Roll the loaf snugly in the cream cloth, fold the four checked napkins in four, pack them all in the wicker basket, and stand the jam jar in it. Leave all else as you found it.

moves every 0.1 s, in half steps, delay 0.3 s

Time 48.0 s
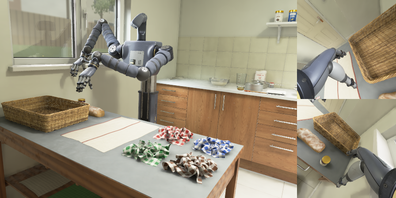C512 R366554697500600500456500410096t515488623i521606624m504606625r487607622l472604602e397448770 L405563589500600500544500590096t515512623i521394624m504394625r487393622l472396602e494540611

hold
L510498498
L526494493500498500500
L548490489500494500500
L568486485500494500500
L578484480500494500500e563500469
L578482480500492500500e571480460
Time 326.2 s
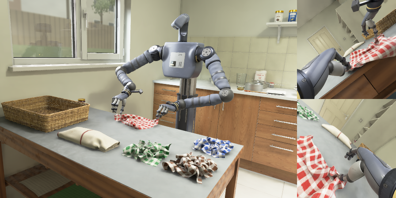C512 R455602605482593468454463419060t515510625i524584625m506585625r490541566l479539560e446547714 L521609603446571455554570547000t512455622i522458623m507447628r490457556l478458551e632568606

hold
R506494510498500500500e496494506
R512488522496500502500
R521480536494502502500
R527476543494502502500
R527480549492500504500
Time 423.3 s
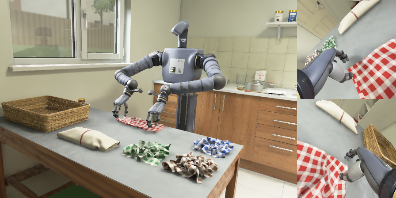C512 R461608601499600500429500429053t515513625i523581626m506581626r490540566l478539560e447552694 L513607559499600499557501582042t515482624i523425625m506425625r490460566l479461559e607543577

R502516500 L496516502t501490498i500505499m500505499r500500498l500500499
R500518502 L498518502t499505500i500500501m500500501r500500501l500500501
R502518500500498500500 L498518502i500499501m500500501
R502516500 L498518502500500498500
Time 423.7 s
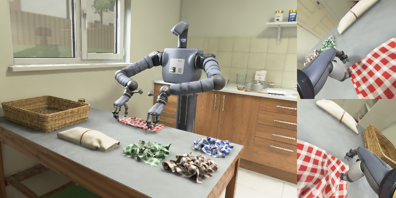C512 R461610601499600499429499429053t515513625i523581626m506581626r490540566l478539560e448553694 L512610559499600499557501582033t516475624i523427625m506427625r490460565l479461559e606544577

R502514500498500502500 L498516502
R500512500 L498512502
R500512500500500500500 L500510500
R500508500 L500508500
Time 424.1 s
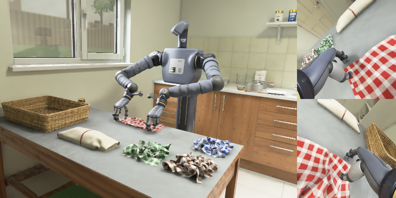C512 R462613601499600499430499429053t515513625i523581626m506581626r490540566l478539560e449555694 L512613560500600499557501582037t515479624i523427626m506428626r490460566l478461560e605546578

R500506500 L500508500
hold
Lt501500501
hold
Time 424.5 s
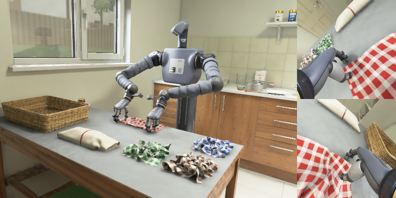C512 R462615601499600499430498429053t515513625i523581626m506581626r490540566l478539560e449556694 L511615560500600499557501582037t514479624i523427626m506428626r490460566l478461560e605547579

Rt500499500
Rt500504500i500496500m500495500 Lt501496500i500506499m500505499
Ri500495500m500494500 Lt501494500m500506500
Rt500505500i500495500m500494500 Li500506500
Ri500495500m500494500 Lt501494500i500504500m500505500
Rt500505500i500494500m500494500 Lt501494500i500504501m500506500
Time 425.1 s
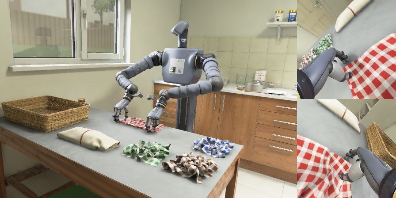C512 R462615601499600499430499429050t515514624i523579626m506578626r490540566l478539560e449556694 L511615560500600499557501582034t514479625i523430625m506430625r490460566l478461560e604547579

Ri500494500m500494500 Lt501493500i500505500m500506500
Rt500505500i500494500m500494500 Lt501492499i500506500m500505500
Rt500506500i500494500m500494500 Lt501492499i500507499m500506499
Rt500506500i500494500m500494500 Lt501492500i500506500m500506500
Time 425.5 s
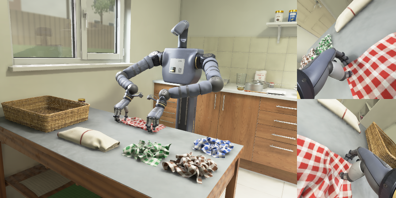C512 R462615601499600499430499429042t515515625i523573626m506572626r490540566l478539560e449556694 L511615560500600499557501582025t514476625i524435626m506436625r490460566l478461560e604547579

Rt500507500i500494500m500494500 Lt500494500i500506500m500505500
Rt500507500i500494500m500494500 Lt500493500i500506500m500505500
Rt500508499i500494499m500494499 Lt500492499i500508499m500506499
Rt501509499i500494499m500493499 Lt500492499i499508498m500507499
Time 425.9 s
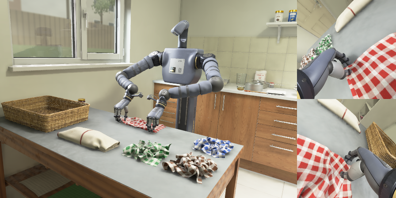C512 R462615601499600499430499429030t515519625i523565626m506563626r490540566l478539560e449556694 L511615560500600499557501582011t515469625i524442626m506444626r490460566l478461560e604547579

Ri500494500m500494500 Lt501492499i499508498m500502499
Rt501506500m500495500 Lt502483494i497509496m499509495r500500499l501500499
Rt500506500i500495500m500494500 Lt504468486i495515494m498516491r500500497l501500497
Rt500506500i500494500m500493499 Lt506459477i493520490m497523487
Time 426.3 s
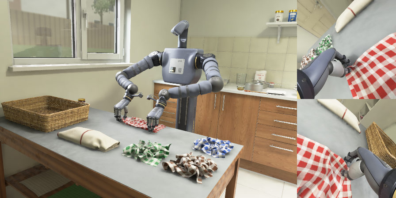C512 R462615601499600499430499429016t515525624i524557625m507556626r490540566l478539560e449556694 L511615560500600499557501582003t515465626i525448626m507446627r490460566l478461560e604547579

Rt500508499i500494499m500494499 Lt506461478r500500497l501500497
Rt500508500i500494499 Li495521489m499520488r500500497l501500498
Rt500508500 Li493521490r500500497l500500498
Rt501509498i498496499m499495498 Lr500500497l500500498
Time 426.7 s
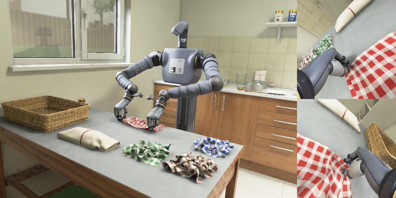C512 R462615601499600499430498429006t515530625i524551626m507550626r490540566l478539560e449556694 L511615560500600499557501582000t514461625i524449626m505448626r490460564l479461557e604547579

Rt503525491i496489496m498488494r500500498l501500498 Lr500500497l500500498
Rt505538482i493482491m497482489r500500497 Lt505460478m497521488l500499498
Rt506541478i493481490m497480486l501500497 Lr500499498l500499498
R500506504t506540479m498480487r500500497
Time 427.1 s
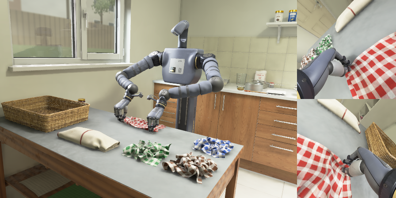C512 R462615601499600498430498429001t514533625i524549625m507549626r490540566l478539560e449556694 L511615560500600499557501582000t515461625i525449626m507448626r490460560l479461554e604547579

Rr500500497l501500498 Lm497521487r500499498l500499499
Rr500500497l500500498 Lt505459477r500499499l500499499
Rr500500497l500500498
Rl500500498 Lr499499499l500499499
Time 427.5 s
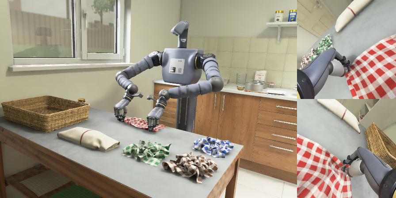C512 R462615601499600498430498429000t514535625i524548625m506548626r490540562l479539557e449556694 L511615560500600499557501582000t515462625i525449626m507448626r490460558l479460552e604547579

Rr500501497l500501498 Lr499499499
R500502504l500501498 L502502502r499499499
R502498504500498500500l500501498 L502496502500500502500r500498499
R502492504500496500500r499501499 L502490502
R502484506500496502500t506540479l500501499 L504484502498500502500i492521490r500499500
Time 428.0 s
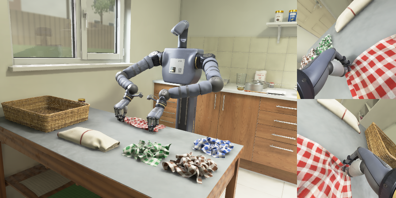C512 R462615601499600498430498429000t514536625i524548625m506548626r491540559l479540554e449556694 L511615560500600499557501582000t515462625i525449626m507448626r490458556l478458551e604547579

R502478506498494502500r499501499 L504478506496500504500e510488496
R500476508498494502500r500501499 L506474510m497522487
R500472510498494502500r500502499 L508472514496500502500
R500470510496492502500 L508470516496500502500t506458477
